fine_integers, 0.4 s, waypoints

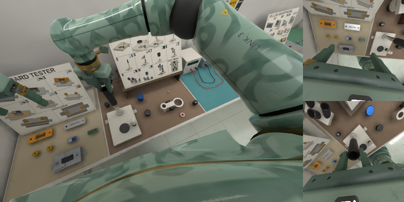R 451 97 257, 0 0 -100, -38 -93 1, 35. L 404 346 308, 2 0 -100, 1 -100 0, 110. Base. Camera 133 -19 604, 50 -15 -85, -28 -96 0
45143,9707,25670,30771,-6060,-42,3472,40409,34601,30843,-31405,-122,-270,11000,0,0,0

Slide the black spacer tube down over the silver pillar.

45054,9680,17640,30801,-6064,-11,3,40431,34541,30851,-31383,-118,-246,11000,40,9,-3
